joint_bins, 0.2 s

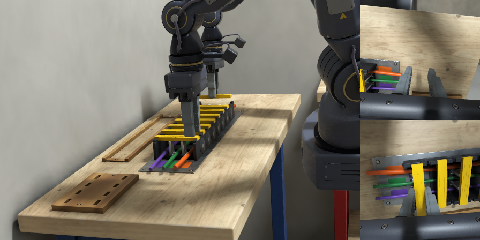R joints -14 28 -13 104 -11 50 10, 450 -185 80, 0 10 -99, 1 99 10, 17. L joints 20 8 9 114 -25 57 2, 366 321 121, 0 0 -100, 1 100 0, 29. Torso joints 504. Base. Camera 42 1360 421, 31 -92 -25, -95 -30 -8

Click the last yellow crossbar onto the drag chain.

130 131 128 129 128 124 127 0 128 128 128 128 128 128 128 67 128 128 128 128
